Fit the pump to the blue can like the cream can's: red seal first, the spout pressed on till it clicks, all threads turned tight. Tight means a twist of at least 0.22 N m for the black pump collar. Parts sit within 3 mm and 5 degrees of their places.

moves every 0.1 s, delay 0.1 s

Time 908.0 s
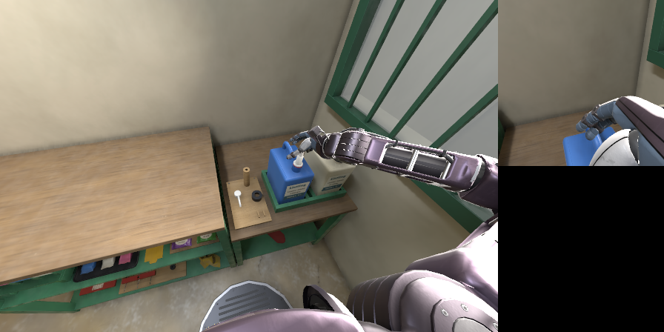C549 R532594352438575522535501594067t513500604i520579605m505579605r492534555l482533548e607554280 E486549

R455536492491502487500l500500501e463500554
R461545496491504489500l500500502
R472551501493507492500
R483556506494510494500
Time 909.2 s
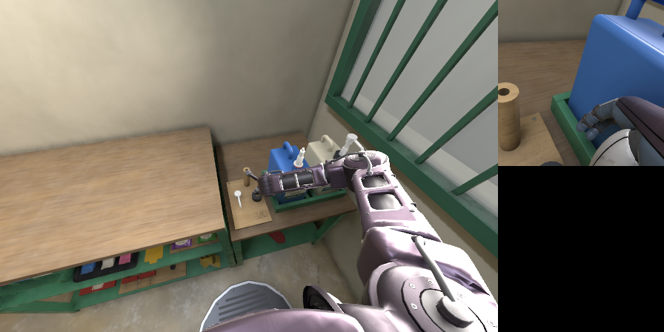C549 R513656357465592517565510575067t513500604i520579605m505579605r492534555l482533550e569577314 E486549

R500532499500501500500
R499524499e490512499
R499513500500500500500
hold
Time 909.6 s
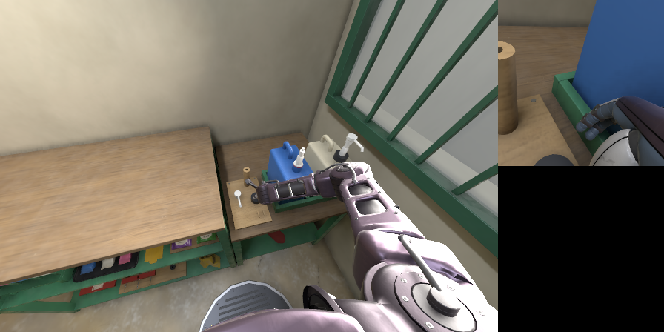C549 R513668357465592517566511575067t513500604i520579605m505579605r492534555l482533550e564585313 E486549

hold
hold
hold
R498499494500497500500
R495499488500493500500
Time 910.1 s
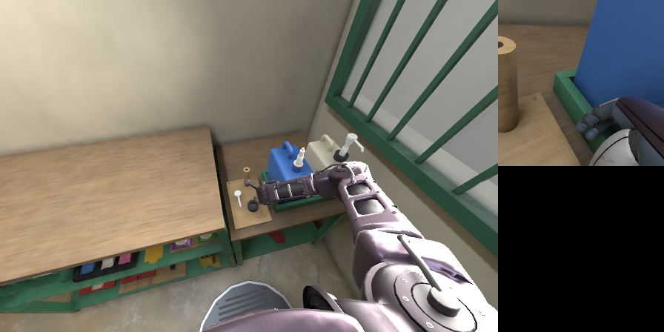C549 R513668357465592517565511575067t513500604i520579605m505579605r492534555l482533550e563585313 E486549

R491499478500487500500
R489500473500483500500
R490500475500485500500
R493499483500490500500
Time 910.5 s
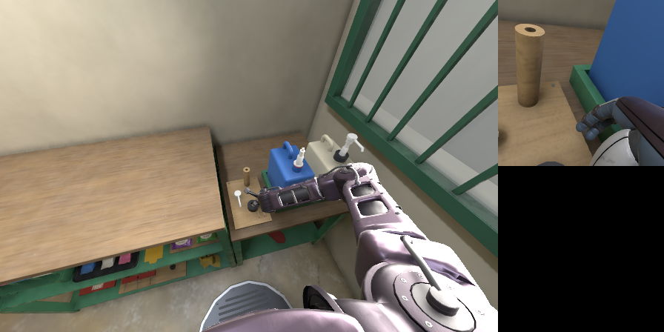C549 R510668350463592511552511585067t513500604i520579605m505579605r492534555l482533550e566585312 E486549

R496499491500494500500
hold
R500500499
hold
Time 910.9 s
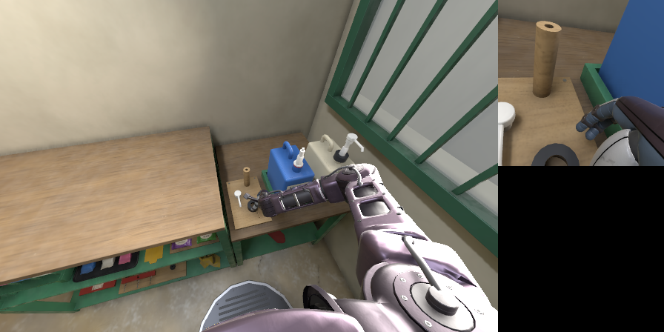C549 R508668345462592507543511589067t513500604i520579605m505579605r492534555l482533550e567585311 E486549

hold
R497504500
R495509500
R493513500e489507501
R493515500e488508501
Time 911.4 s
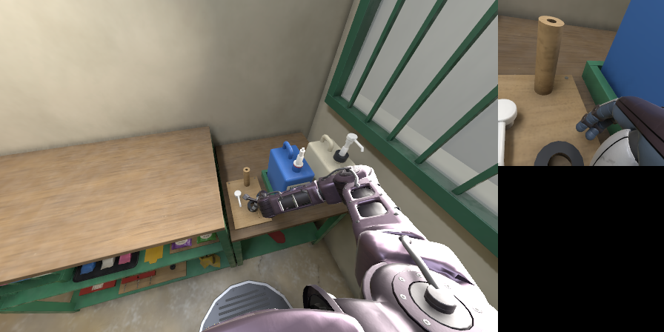C549 R507671345462592507544511589067t513500604i520579605m505579605r492534555l482533550e566586311 E486549

R493514500e489508500
R494511500
R497506500
hold
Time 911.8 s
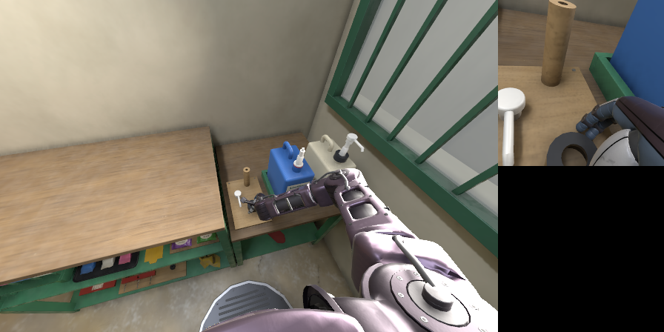C549 R505676346462592507544511589067t513500604i520579605m505579605r492534555l482533550e562590311 E486549

hold
Rt500505500i500496500m500495500
hold
Rt500505500i500496500m500495500
Rt500505500i500496500m500495500
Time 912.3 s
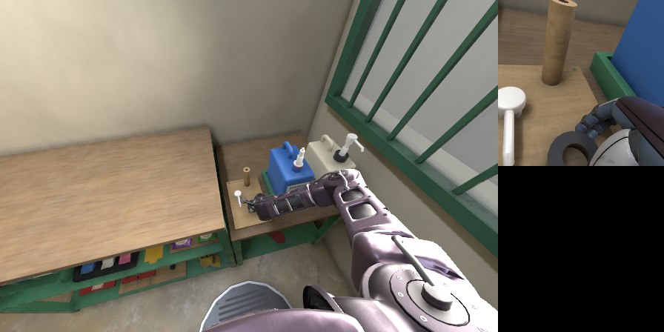C549 R505676346462592507544511589059t513504604i520575605m505575605r492534555l482533550e561590311 E486549

Rt500505500i500495500m500495500
Rt500505500m500495500
Rt500504500i500495500m501495500
Rt500499500i500495500m501500500
Rt500499500i500495500
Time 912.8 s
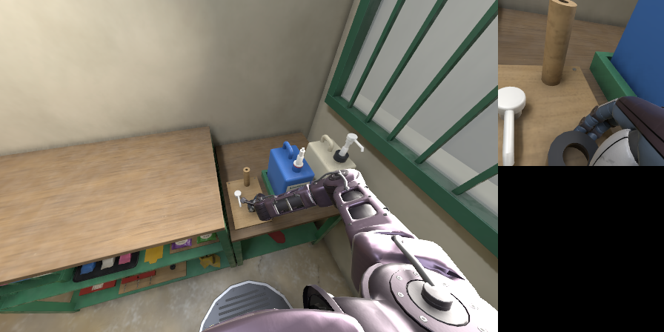C549 R505676346462592507544511589049t513508605i520570605m505569605r492534555l482533550e561590311 E486549

Rt500505500i499499500m500498500
Rt501516499i499496500m499493499r500500499l500500498
Rt502524497i499492499m499489498r500500497l501500498
Rt502524496i499489498m500489497
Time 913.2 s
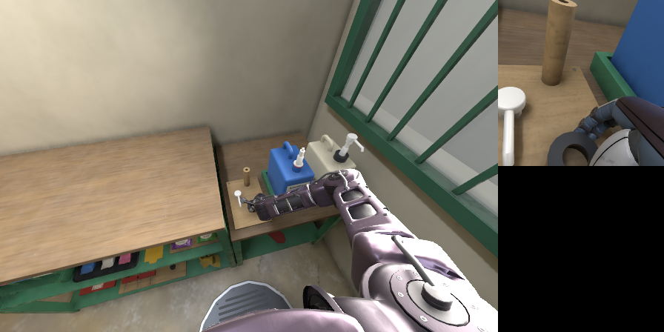C549 R505676346462592507544511589047t513509605i520568606m505569605r492534555l482533550e561590311 E486549

Ri499487498m500487497l501500498
R499499499t501523495r500500498
R499492499r500500498l500500498
R499483500r500500498l500500498
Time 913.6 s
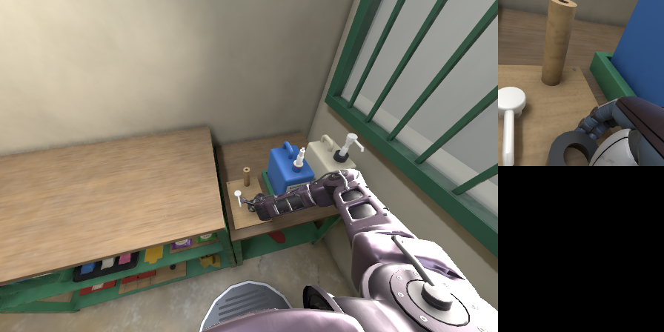C549 R505676346462592507544511589045t513511605i520567605m505568605r492534552l483533547e561590311 E486549

R500474500500498500500
R500466499500496500500r500500498l500500498e514476506
R500453500500492500500e519468506
R500442501500489500500e523460505
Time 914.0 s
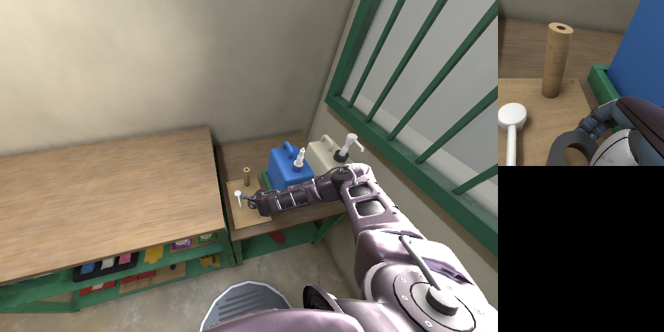C549 R505666346462592506541511590045t513511604i520567605m505568605r492533550l482533545e565584312 E486549

R501436501500487500500e526458501
R503436501500486500500r500501499l500501499e525456498
R506436502500485500500e527455493
R511436504500484500500e529456487
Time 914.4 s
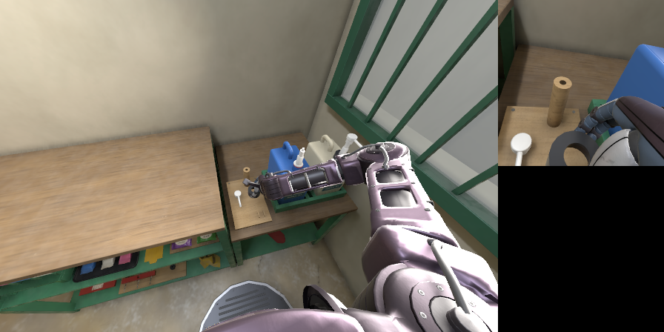C549 R506642346461592500525510596045t513511604i520567605m505568605r492534548l482533544e575567313 E486549

R516437506500483500500
R520439507500481500500t500523496r499501499l500501499
R522440508500480500500e529465473
R524442509500479500500e523469474
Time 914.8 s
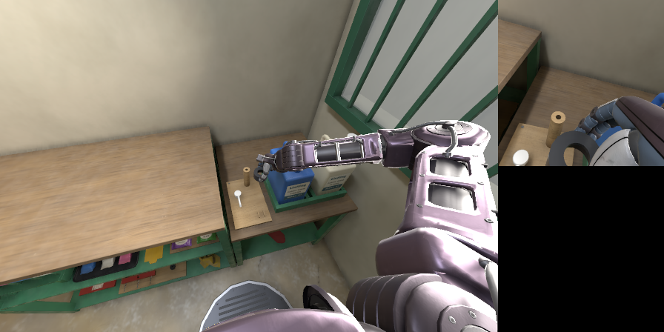C549 R511619348462592492505510599045t513511604i520567605m505568605r492534548l482534543e588550306 E486549

R530448512499477499500e521481475
R535455514499474499500e516492480
R538469515499471500500e510500488
R539481515500469501500
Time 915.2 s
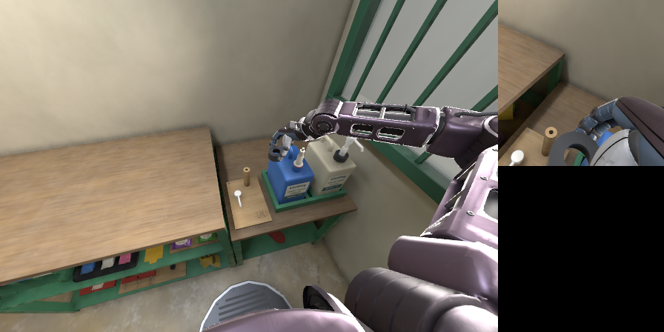C549 R525595353468592479471511595045t512510604i520567605m505568605r491535547l482535543e596542296 E486549

R540494516500468500500
R539502515500470500500
R530505512500475500500t503524495r500501500
R521504508501483500500
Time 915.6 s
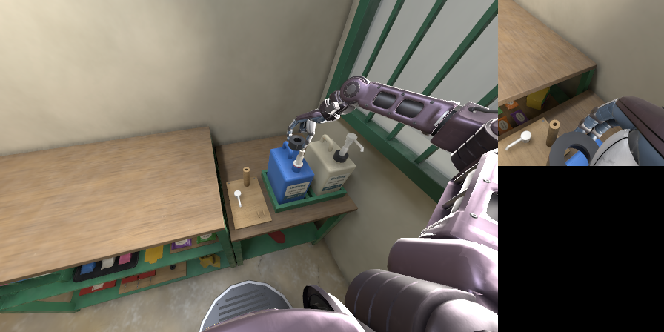C549 R542591359479592467434511574045t511510604i520567605m505568605r491535547l482535542e595544297 E486549

R510502504501491500500
R504500500
hold
hold
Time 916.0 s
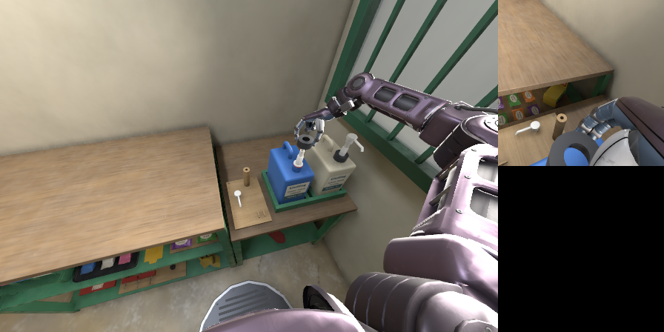C549 R548592361483592464423510563045t512510604i520567605m505568605r491536547l482535542e593546301 E486549

R499500499
hold
hold
R499505499501496500500
R498512498502491500500
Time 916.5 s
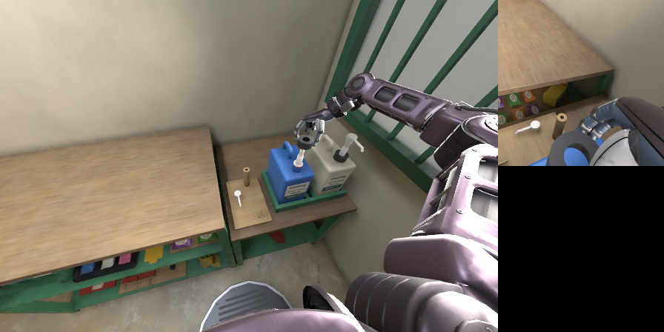C549 R548592361484592465423510563045t512510604i520567605m505568605r491536547l482535542e593546300 E486549

R497521498502485500500
R497527498502481500500
R498530499501479500500e481511518
R498530499500480500500
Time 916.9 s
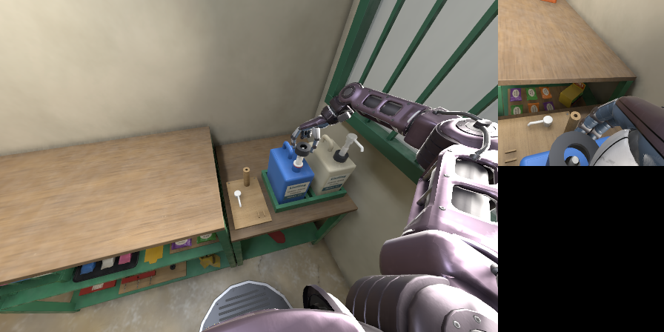C549 R548601361491593464411509544045t513510604i520567605m505568605r491536547l482535542e589549304 E486549

R498525499500487500500
R499520499
R500515499
R500512499
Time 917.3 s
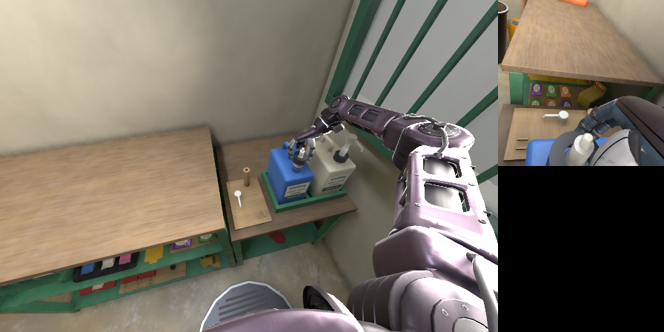C549 R548612361497593463405509530045t513510604i520567605m505568605r491536547l482535542e583554309 E486549

R499507499
hold
hold
hold
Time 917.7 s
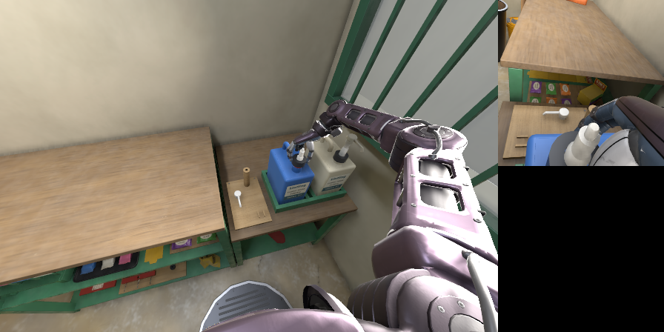C549 R548615361497593463405509530045t513510604i520567605m505568605r491536547l482535542e583556310 E486549

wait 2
R500502499
R500504498
R500505498
R500506499
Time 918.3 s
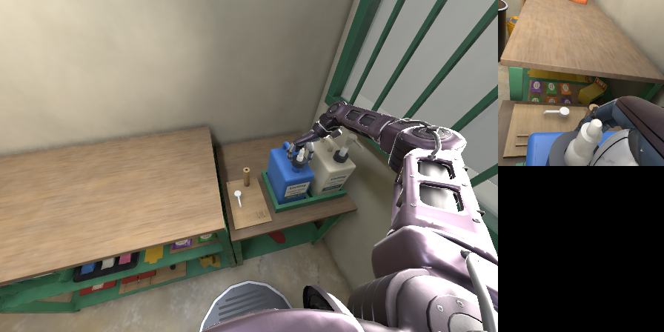C549 R548616361497593463405509530045t513510604i520567605m505568605r491536547l482535542e583557310 E486549

R499506499
R499506499
hold
hold
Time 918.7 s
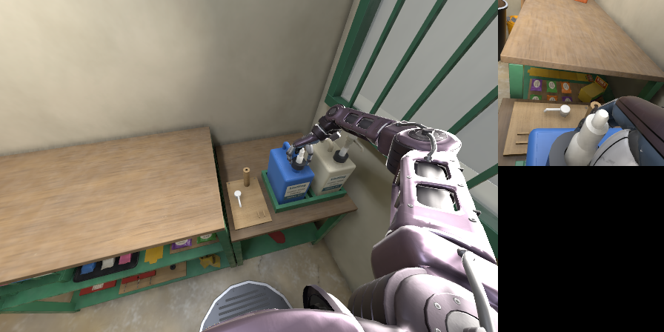C549 R548619361497593463405509530045t513511604i520567605m505568605r491536547l482535542e582558310 E486549

hold
R500500499500511500500
R501500499500524500500
R502500498501537500500e532489474
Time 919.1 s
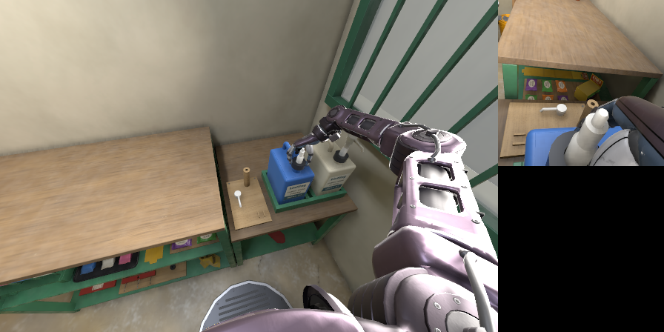C549 R548619361493593464408509539045t513510604i520567605m505568605r491536547l482535542e584558309 E486549

R502501498500544500500
R502501497500546500500
R502501497500545500500
R502501497500541500500
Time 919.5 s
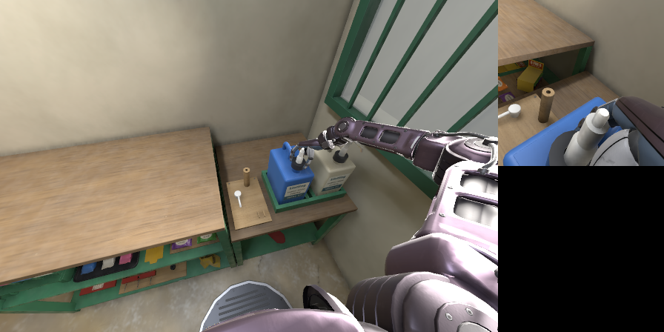C549 R548619361475593474446509584045t513511604i520567605m505568605r491536547l482535542e596554298 E486549

R501501497500537500500
R500501497500534500500e509501489
R499501496499535500500
R500501497499537500500
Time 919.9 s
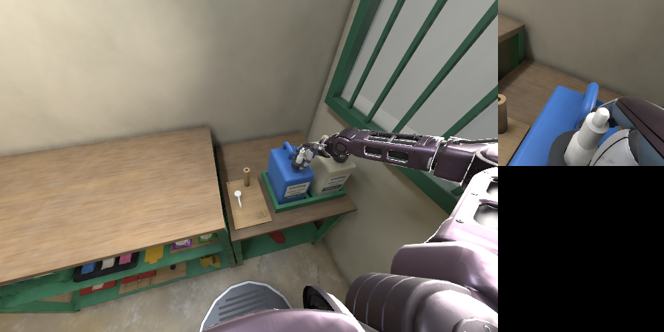C549 R548619361465593488489509599045t513511604i521567605m505568605r491536547l482535542e601551291 E486549

R499501497500540500500t501522496i498487498
R499501497500545499500
R499501497500548499500
R499500497500550500500
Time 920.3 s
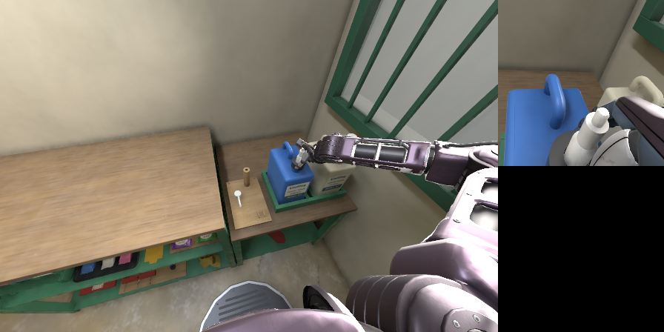C549 R548619361465593511551509586045t513511604i520567605m505568605r491536547l482535542e600553292 E486549

R498501497500548500500
R497501497499540500500
R498501498499530499500
R499500498500516499500e478474518
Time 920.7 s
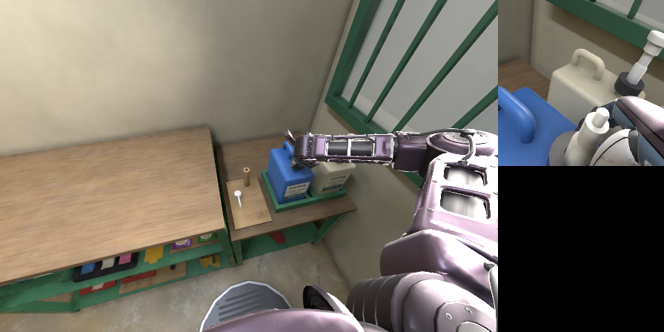C549 R548619360477593529591509541045t513510604i520567605m505568605r491536547l482535542e591554303 E486549

R500500499500506499500
R500500499
hold
Rt501521497i498490499m500489498
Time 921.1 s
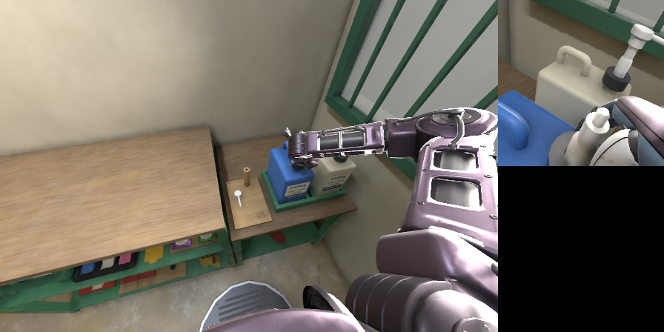C549 R548618361481593532594508532045t513510604i520567605m505568605r491536547l482535542e585547308 E486549

Rt500510499i499495499m500495499
Rt500499500i500501500m500501500
R500500499500499500500t500498500i500503500m500503500
R500500499500498500500t500496500i500505500m500505500
R500500499500490500500t500494500i500507500m500507500r500499502l500500501
R500499500500480500500i500505500m500504500r500498505l500498504
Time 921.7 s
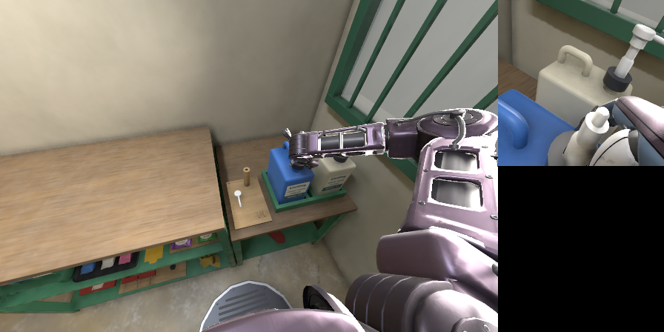C549 R548619360480593531593509535053t513506604i520571605m505572605r491536547l482535542e586547307 E486549

R500499500500468501500t500498500r500500504l500499503
R500499500500458501500r500500502l501499505e531512469
R500499501501452500500t500501500r500500502
R501499501501451500500t500501500r500500503l501499503e525511470
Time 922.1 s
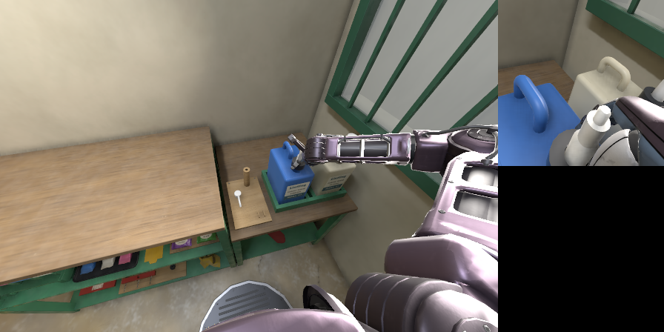C549 R548619360469593520572510568060t513503604i520575605m505575605r492535551l482533546e595549299 E486549

R500499502500454500500r500500502
R500500502500458501500r500500502l500500501
R499499502501462501500l500500501
R499498502501465501500
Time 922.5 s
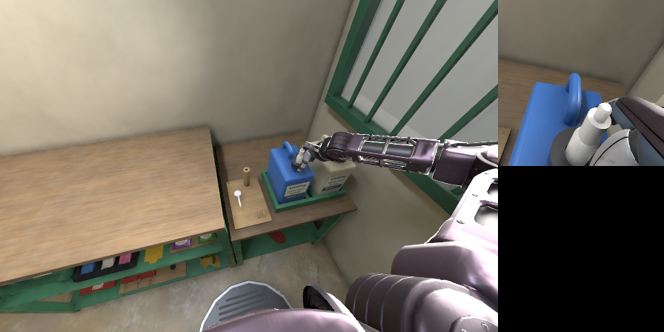C549 R548619360464593494510510599059t513503604i520575605m505575605r492534554l482533550e601552291 E486549

R499499502501466500500r500499501
R499500502501466500500
R498500501500463500500
R497499500500459500500
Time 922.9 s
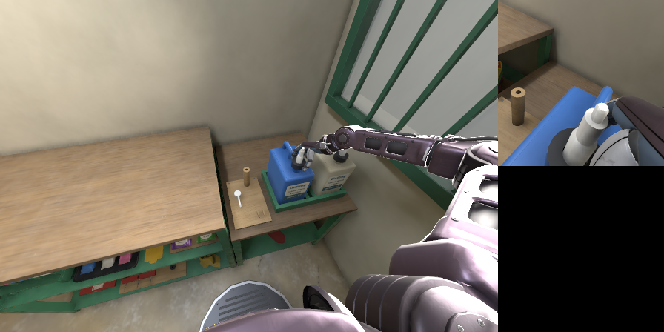C549 R549619361470593479463509593059t513504604i520575605m505575605r492534555l482533550e599552293 E486549

R495499500501455501500
R495499500501452501500
R496499499501457501500
R497499499500465500500
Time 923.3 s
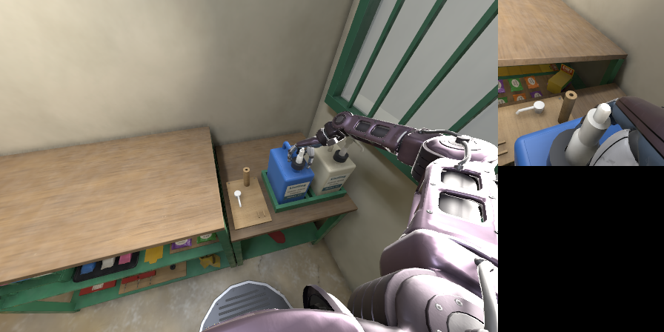C549 R548619361487593465416508553059t513504604i520575605m505575605r492534555l482533550e591557303 E486549

R499499499500478500500
hold
hold
hold
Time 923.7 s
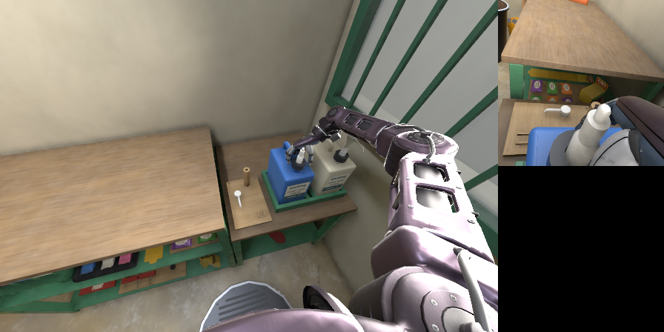C549 R548619361496593463405508529059t513504604i520575605m505575605r492534555l482533550e582560310 E486549

hold
Rt500506500i500495500m500495500
hold
Ri500495500m500495500
Rt500505500i500495500m500495500
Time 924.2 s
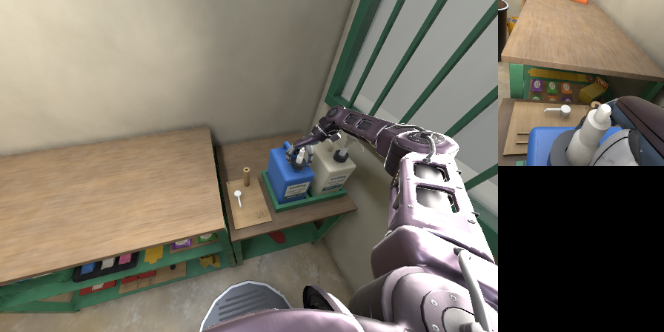C549 R548619361496593463405508530051t513508604i520571605m505571605r492534555l482533550e582560310 E486549

Rt500505500i500495500m499500500
Rt500501500i500499500m500499500
Rt500510499i499496500m500495499r500500499l500500499
Rt501519497i499491499m500490498r500500497l500500498
R500500499500504499500t501523496i499488499m500488498l501500498
R500500499500515499500l501501498
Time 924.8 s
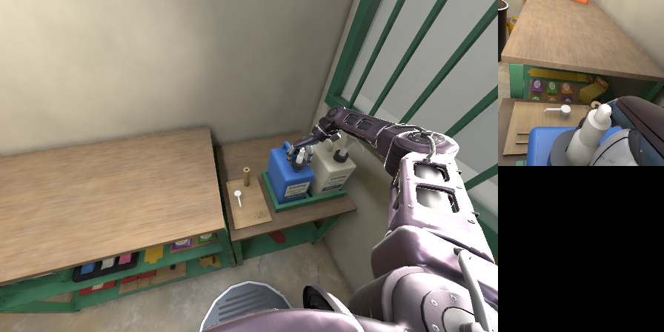C549 R548619361496593463405508530045t513511604i520569605m505570605r492534554l482533549e582560310 E486549

R501500499500528500500t502523495i499487498m500487497r500500498l501501498
R502500498500539500500r500500498
R502500498500545499500r500500498l500500498
R502500497500546499500
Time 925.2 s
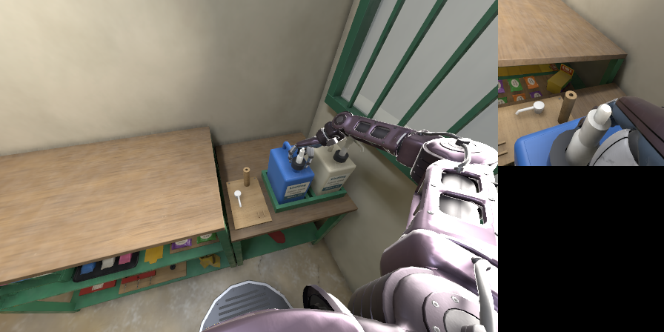C549 R548619361482593468426509566044t513512604i521568605m506569605r492534551l483534547e591558302 E486549

R502500497500544500500r500500498l500500498
R501500497500540500500
R500500497500536500500
R500500497500535500500r500501498l500501499
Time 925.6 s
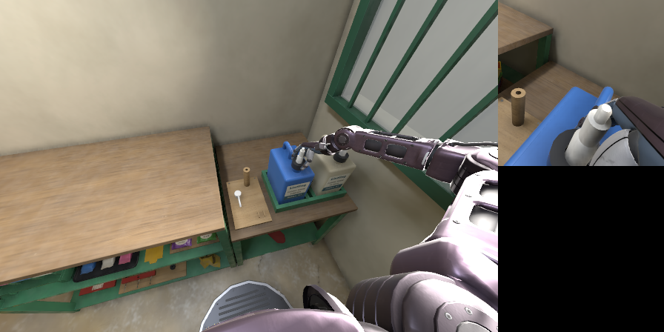C549 R548619361468593483475509597044t513512604i521568605m506569605r492534549l482533545e600554292 E486549

R500500496500537500500
R500500497500539500500
R500500497499543500500
R499500497500546500500
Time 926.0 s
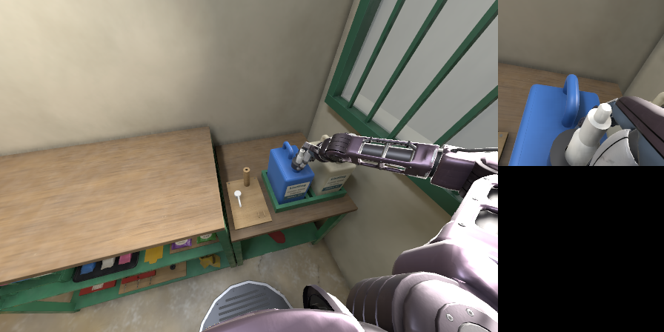C549 R548619360463593502527509596044t513512604i521568605m506570605r492534548l482534544e602554290 E486549

R499500497500549499500i497487498r500501499l500501499
R498500497500549500500e476500530
R497500497499545500500e471492533
R497500497499537500500
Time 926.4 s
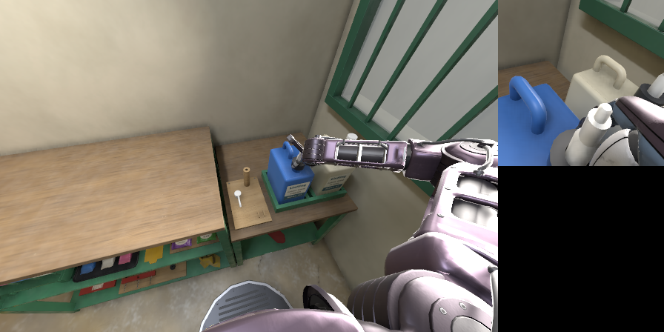C549 R548619360472593525581509558045t513512604i520568605m506569605r492535547l482535543e595555298 E486549

R499500498500525500500e473473523
hold
hold
hold
